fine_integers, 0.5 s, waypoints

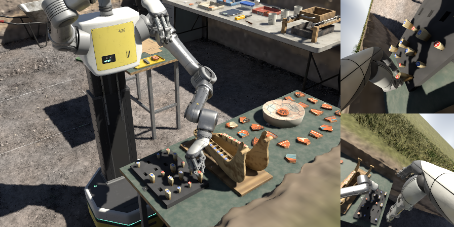R 529 55 604, 0 0 -100, 100 0 0, 104, tips 9 -10 133, 25 112 135, 7 113 135, -11 113 131. L 745 91 52, 42 4 -91, -10 100 0, 1, tips 16 -37 134, 17 -63 135, 7 -47 75, -11 -44 67. Base. Camera 1727 -537 1055, -76 39 -52, 48 88 -5
52943,5535,60387,-22206,-22214,46,10370,876,-995,13308,2489,11223,13492,652,11267,13535,-1139,11307,13135,74506,9075,5195,-1311,27013,246,148,1643,-3747,13378,1720,-6312,13477,703,-4718,7525,-1064,-4366,6652,0,0,0

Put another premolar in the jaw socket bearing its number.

52895,5536,60405,-22210,-22218,47,10370,876,-993,13308,2491,11221,13493,654,11266,13535,-1140,11305,13136,71059,13943,13101,-1782,27025,262,0,1740,-5337,12887,1938,-4731,12899,713,-4736,6938,-1063,-4467,6158,-10,14,4
